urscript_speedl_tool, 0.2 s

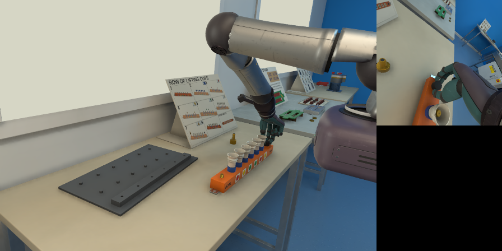R 339 365 1037, 0 100 -1, 71 1 70, 23, tips 15 29 125, 24 66 125, 7 67 126, -10 40 66, -21 39 59. Base. Camera 418, 2 29 96, 100 -6 0

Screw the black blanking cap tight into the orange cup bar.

speedl(in_tool([0.000, 0.000, 0.000, 0.00, 0.00, 0.00]), a=5)
rq_move(197)
set_thumb([0.001, -0.019, 0.000])
set_index([0.000, -0.007, 0.000])
set_middle([0.000, 0.000, 0.000])
set_ring([0.000, 0.000, 0.000])
set_little([0.000, 0.000, 0.000])
set_base([0.000, 0.000, 0.00])
